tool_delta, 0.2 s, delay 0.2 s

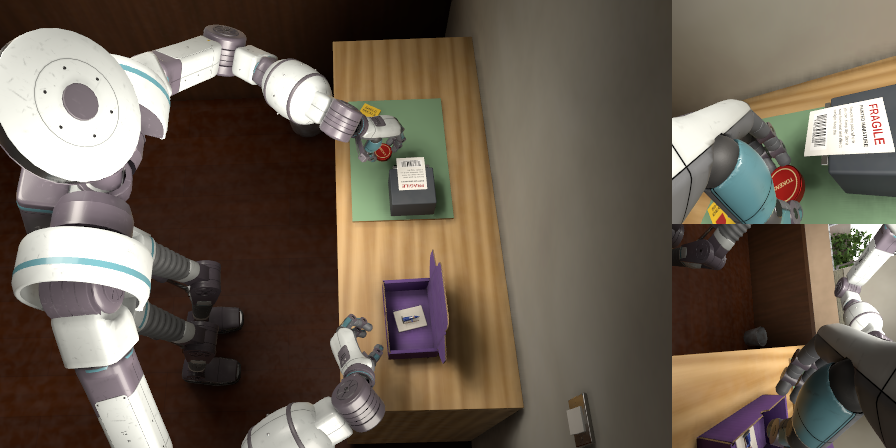R 33 1450 364, 51 76 40, -62 0 79, 31, tips 22 33 153, 30 84 155, 6 84 154. L 83 1504 909, 1 100 1, -84 1 -54, 45, tips 21 -26 153, 30 -91 154, 5 -91 154. Base. Camera 2393, -3 91 42, 100 3 0

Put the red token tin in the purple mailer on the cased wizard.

R500500501500500500499t500499500i500500500m499500501 L529514460500500522485t501490498i500507499m500502500 B500500500
